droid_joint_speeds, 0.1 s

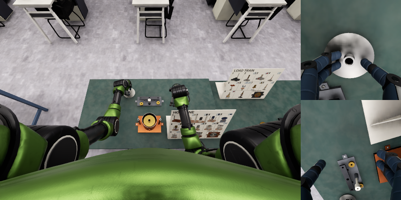R joints -11 -9 115 -16 -68 -156, 461 -173 181, 0 0 -100, -98 20 0, 102, tips 0 -60 145, 12 59 147, -12 59 147. L joints 0 14 61 18 -38 152, 600 197 27, 0 1 -100, 95 -31 0, 38, tips 0 28 145, 12 -27 147, -12 -27 147. Torso joints 805. Base. Head 0 66. Camera 94 0 968, 41 0 -91, 0 -100 0

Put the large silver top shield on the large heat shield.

[0.00, 0.00, 0.00, 0.00, 0.00, 0.00, 0.19, 0.000, 0.000, 0.000, 0.000, 0.000, 0.000, 0.000, 0.000, 0.000, 0.00, 0.00, 0.00, 0.00, 0.00, 0.00, 0.79, 0.000, -0.076, 0.002, 0.000, 0.084, 0.001, 0.000, 0.073, 0.004, 0.000, 0.000, 0.000, 0.00, 0.00, 0.00]
